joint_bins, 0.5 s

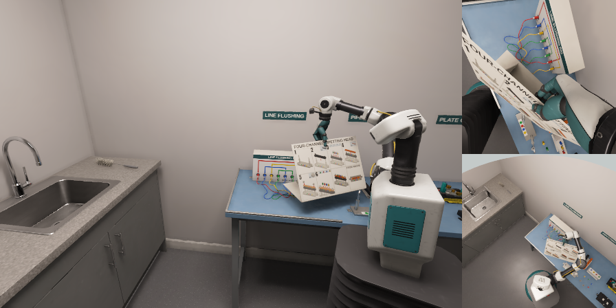R joints 12 122 79 -60 103 -154, 319 -448 349, -49 36 -79, 65 -46 -61, 0, tips 16 39 124, 23 52 125, 6 50 126, -12 48 120, -27 48 109. Torso joints 275. Base. Camera 188 870 746, 45 -83 -34, -88 -47 0

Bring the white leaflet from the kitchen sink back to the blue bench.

107 106 105 111 115 135 1 128 128 128 128 128 128 128 128 128 128 128 128 128 128 128 128 128 128 128
